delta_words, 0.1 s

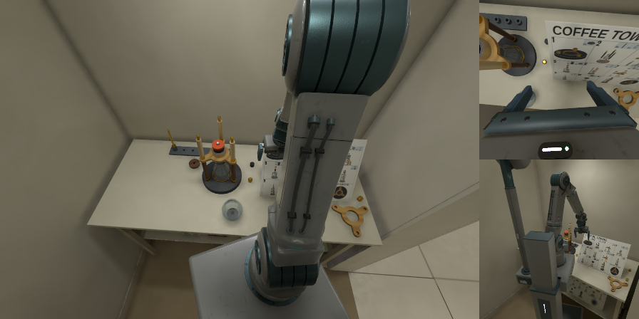R 134 584 477, -3 98 22, 99 1 10, 110. Base. Head -19 52. Camera 861, 0 79 62, 100 0 0

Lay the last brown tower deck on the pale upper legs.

R right 48 down 26 near 11 tipnear 2 cw 10 open 1 B500500500
